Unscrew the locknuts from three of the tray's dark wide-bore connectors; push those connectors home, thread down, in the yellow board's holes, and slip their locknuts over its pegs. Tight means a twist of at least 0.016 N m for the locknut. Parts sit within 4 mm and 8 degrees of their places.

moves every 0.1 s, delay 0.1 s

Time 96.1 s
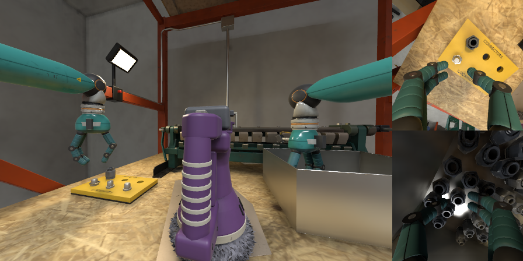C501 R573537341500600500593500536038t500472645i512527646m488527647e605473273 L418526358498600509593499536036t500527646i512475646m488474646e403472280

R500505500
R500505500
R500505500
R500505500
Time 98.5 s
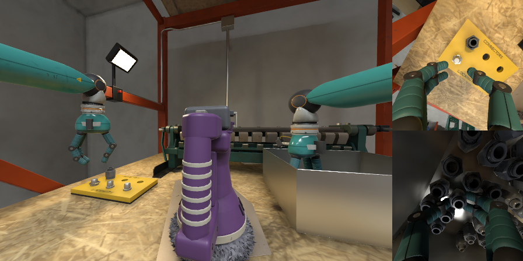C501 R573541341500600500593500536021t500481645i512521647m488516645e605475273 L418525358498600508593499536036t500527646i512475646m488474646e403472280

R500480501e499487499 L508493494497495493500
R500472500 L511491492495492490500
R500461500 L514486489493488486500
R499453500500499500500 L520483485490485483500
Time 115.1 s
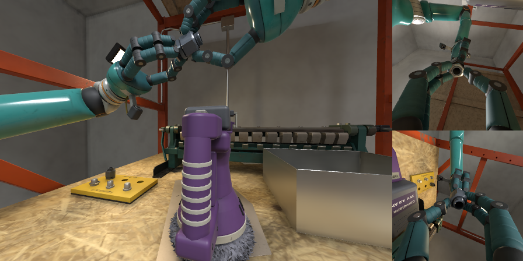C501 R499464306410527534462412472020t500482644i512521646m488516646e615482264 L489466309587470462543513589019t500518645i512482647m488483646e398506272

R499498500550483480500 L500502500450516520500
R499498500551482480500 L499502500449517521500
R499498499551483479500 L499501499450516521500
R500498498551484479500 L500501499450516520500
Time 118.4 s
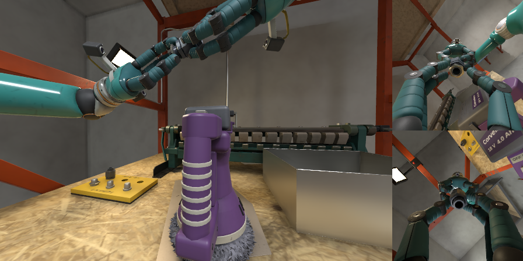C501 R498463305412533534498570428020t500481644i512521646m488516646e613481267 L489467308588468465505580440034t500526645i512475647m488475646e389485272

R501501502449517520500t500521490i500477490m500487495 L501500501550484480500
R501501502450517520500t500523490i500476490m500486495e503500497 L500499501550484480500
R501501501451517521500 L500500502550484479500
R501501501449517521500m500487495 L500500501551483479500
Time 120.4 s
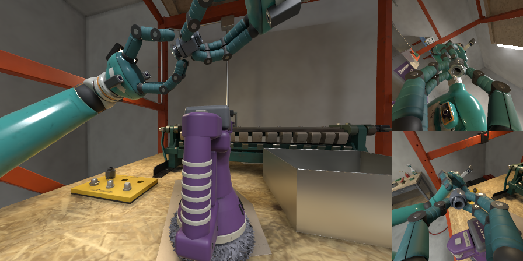C501 R498465304413530539547526585020t500482644i512521646m488516646e614483266 L488466308589471465458419459030t500524645i512477646m488476646e415525271

R500500500495501502500t500520491i500478491m500489496 L500500500505499498500t500496500i500504500m500504500
Rt500515494i500482493m500493498 Lt500496500i500504500m500504500
R500500500502500499500 L500499500498501501500t500497500i500499500m500504500
R500500500511497496500 L500500500489503505500t500498499i500502499m500501500
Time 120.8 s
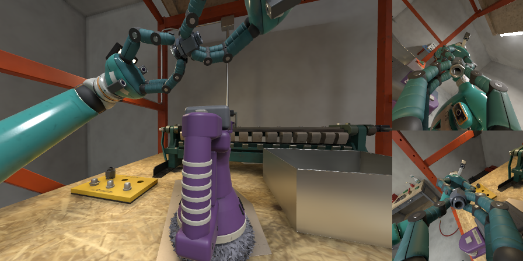C501 R498464304413530539549540578020t500481644i512521646m488516646e613484267 L488466308589472465456428446022t500520645i512480647m488481646e417526271

R500501500522493491500 L500500500478507509500t500495498i500505498m500502499
R501501501534488486500 L500500501464511514500t500494498i500507498m500502499
R501501501545484481500e505496495 L500500502454515519500e480484501
R501501501550483480500t500518492i500480492m500490496 L500500502450516520500t500494498m500502499
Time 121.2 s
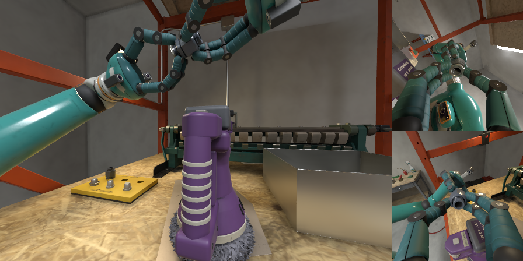C501 R498465304413529539543506590020t500481645i512521646m488516646e614483266 L488466308589472465463410478020t500519645i512481646m488483646e413524272

R501500501551483480500t500521491i500478492m500488496 L500500501450516520500i500506498m500503499
R501500502550483479500t500523489i500476490m500486495 L500501502450516520500t500493498i500508498m500504499
R500499502550483479500m500487495 L499500502450516521500
R500498502551483479500 L500501502449516521500
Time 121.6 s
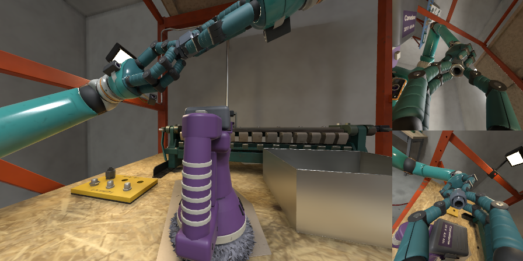C501 R499465305411527538510432572020t500481645i512521646m488516646e616482264 L489466309588471463496416554019t500518645i512481646m488484645e405516272

R500498501551483480500 L500502501449516521500
R500498501551482480500 L500502500449516521500
R500498501550483479500 L500502500450516520500
R500497501550483479500 L500502500450516520500
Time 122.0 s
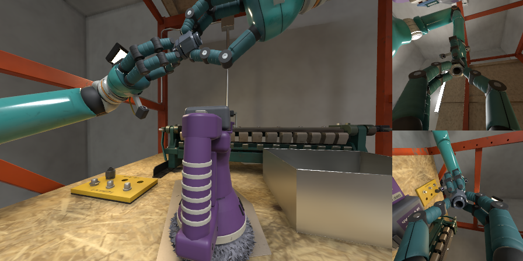C501 R499465306410527535472404501020t500481644i512521646m488515646e615482264 L489466309588470463534483593019t500518645i512481646m488484646e399508272

R499497500551483480500e498497502 L500502500450517520500
R499497500551483480500 L500501500450517520500
R500498499551483480500 L500502500450516521500
R499498499550483480500 L499501499451516520500
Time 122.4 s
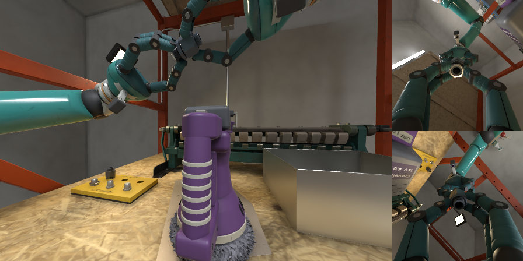C501 R498464306410529533456445429020t500482644i512521646m488515646e614481265 L489467309587468463549560563019t500518645i512481647m488483646e395500272

R499499499550483479500 L499501498450516520500e491477499
R499499499550483479500 L499500498450517520500
R500499498550484480500 L499500498450517520500
R500500498551484480500 L500500499450516521500t500493498i500506498m500504499
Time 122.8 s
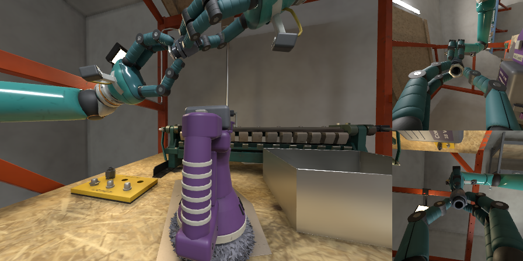C501 R498463305411532532475524406019t500482644i512521646m488515646e613481267 L489467309588468464530595489015t500516644i512484646m488485645e391491272

R499501498548484480500e500495499 L500499499452515520500i500503500m500505499
R499501499540486483500 L500499499460513516500t500496499i500501500
R499501499529490488500 L500499499471510511500t500499500i500499501m500502500
R499502500515495494500 L500501500484505506500i500500501m500501500
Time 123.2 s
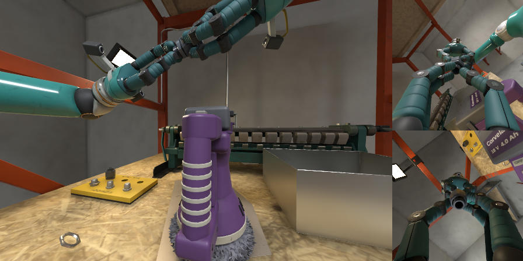C501 R498463305412533535509582444019t500482644i512521646m488515646e613480267 L488467309589469466495567426007t500512643i512489645m488487645e389483271

L500500500t500501501i500499501m500499501
L499500500t500502501
L497501501m500499501
R499500500500500500500t500520491i500478491m500489496 L494502502
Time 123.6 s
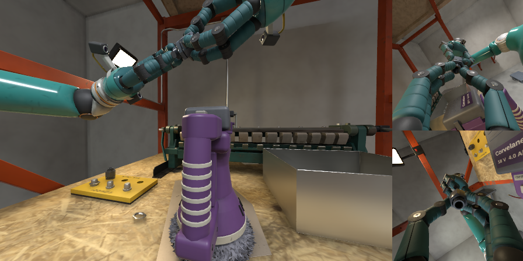C501 R498464305413533535516588456019t500482644i512521646m488515646e613480267 L488468309589469466488556418008t500512644i512488645m488487646e389481271

R500500500t500515494i500482493m500493498 L492503503t500503501i500497501m500499501
Lt500504501i500496501m500498500
L498501501m500498500
hold
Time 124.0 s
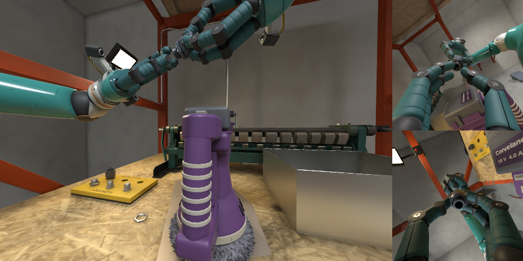C501 R498464305413533535516588456020t500481644i512521646m488516646e613480267 L486468310589469466489556418011t500514645i512487646m488486646e388482270

L500500500
hold
R503500501496501500500 L499500498504499501500
R507501503491503501500 L497501495511497502500
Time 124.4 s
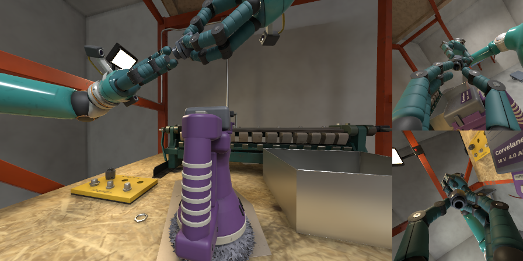C501 R498464305413533535516588456020t500481644i512521646m488516646e613480267 L485469310589469466488556418015t500517645i512484647m488484646e388482270

R513501505484507502500 L494502489522496505500
R519503508475510502500 L491503483532496507500
R524503510468514502500 L489503478542497508500
R529504513463518503500 L487504475549500510500
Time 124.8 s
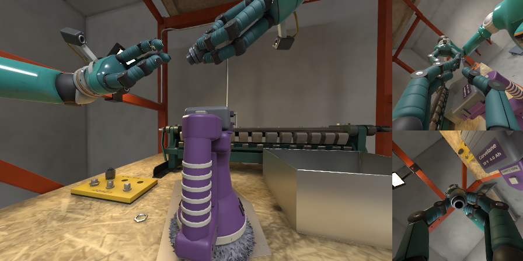C501 R505465307416542534506570429020t500481644i512521646m488516646e615478265 L482470304593490464487583446016t500517645i512484647m488484646e384477266

R531505513461521503500 L486504473552505511500
R532506513461523502500t500517493i500481493m500491497e506482492 L487505473553509511500
R533505514461525502500t500519492i500480492m500490496e504480492 L488504474549513510500
R534504515461528501500t500516494i500482493m500492497 L489503476543516510500
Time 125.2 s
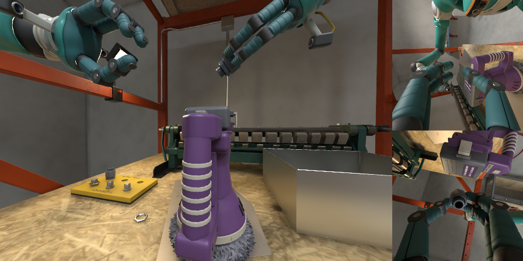C501 R519467313425558531476519405020t500481644i512521646m488516646e618472261 L477473292588533466473594522016t500517645i512484647m488484646e377466257

R535505515462532501500 L490503479537518510500
R536507516461535500500t500517493i500481493m500491497 L492504482531518510500
R537505516462538499500t500516494i500482494m500493498 L494502484526517509500
R538505517464541498500t500518493i500481493m500491497 L494502484523517508500
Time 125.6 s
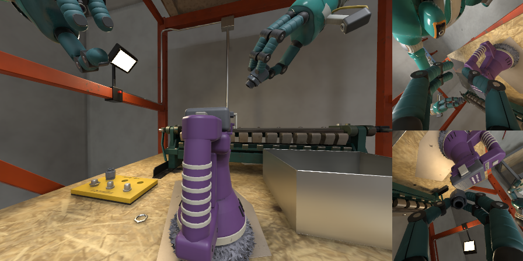C501 R535470320439575525433467434020t500481645i512521646m488516646e618465259 L472476283573563472475563574016t500517645i512484647m488484646e375460253

R538506517466543498500t500520491i500479492m500489496e494483501 L494503485521517508500
R538507516468545497500t500523490i500477491m500487495e491483504 L494503485520518509500
R538506516471546496500t500523489i500476490e489485506 L494502485519519509500
R537506517473547495500e487486508 L495502485518520509500
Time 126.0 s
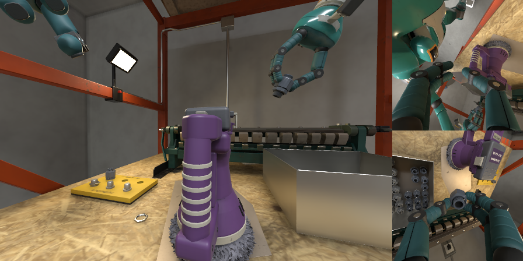C501 R552473327456588518412454510020t500482645i512521646m488515646e615458260 L469478276557579478492533594016t500517645i512484647m488484646e376456252

R538507517476550493500t500520491i500478492m500489496 L495503485517521510500e506490504
R537507517479550491500t500522490i500477491m500487495 L495503485515522510500
R539506517482552491500t500522489i500476490 L495502484515523511500
R538507517484552490500 L495503485513523511500
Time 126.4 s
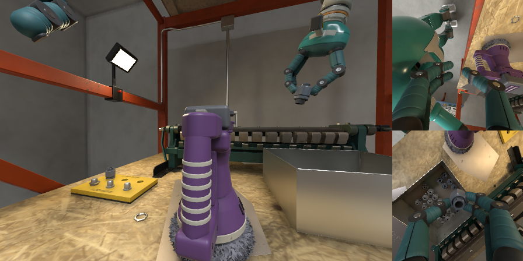C501 R570476334477597509445479581019t500482645i512521646m488516646e609452265 L466479270537591485521508597016t500517645i512484647m488484646e378452253

R535507515487548489500 L495503486511521510500
R529506514491542490500 L496503488509519510500
R522505511495532492500e482494509 L497502491506514508500
R515504507498521494500 L498501494504509505500
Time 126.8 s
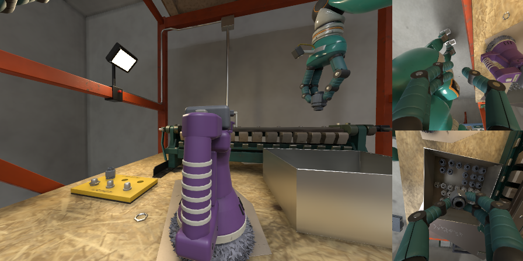C501 R585478340495600501509499600019t500482644i512521646m488516646e599449271 L464481264519598492549498587016t500517645i512484647m488484646e383449257

R508501504499511496500t500520491i500478491m500489495 L499501496502505502500
Rt500516494i500481493m500491497 L499501499500502501500
Rt500515494i500482493m500493497
R499500500501500499500
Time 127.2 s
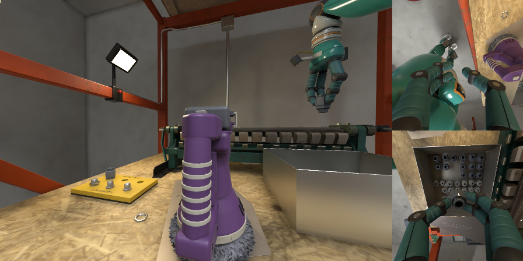C501 R588479342500600500523501597020t500482645i512521646m488516646e595448272 L463481263515599493555497583016t500517645i512484647m488484646e384448258

hold
R500500500
hold
hold
hold
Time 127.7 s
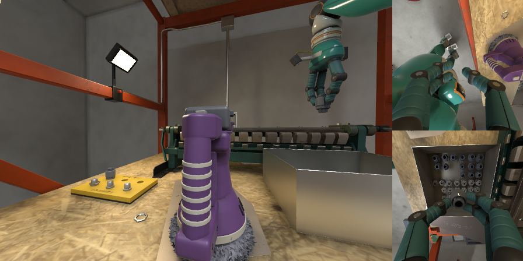C501 R588479342500600500523499597020t500481645i512521646m488516646e596448272 L463481263515599493555498584016t500517645i512484647m488484646e384448258

B500502501
B501505501
B501508502
L499500500 B501511503
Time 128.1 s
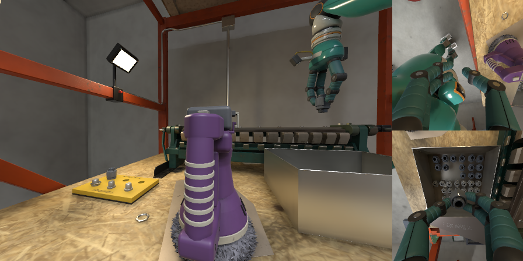C501 R588479342500600500523499597020t500481645i512521646m488516646e596448272 L463481263515599493555498584016t500517645i512484647m488484646e384448258

B502514504
B502517504
B502519505
B503522506
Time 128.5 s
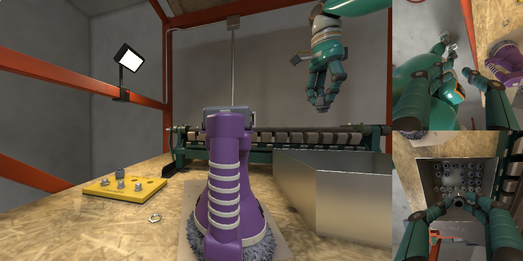C501 R588479342500600500523500597020t500481645i512521646m488516646e597448272 L463481263515599493555498584016t500517645i512484647m488484646e385448258

B503524507
B503526507
B504528508
B504531508
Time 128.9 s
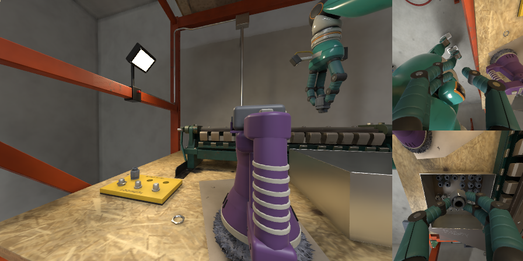C501 R588479342500600500523500597020t500481645i512521646m488516646e597448272 L463481263515599493555498584016t500517645i512484647m488484646e386448259

B504533509
B504534509
B504534509
B504536510
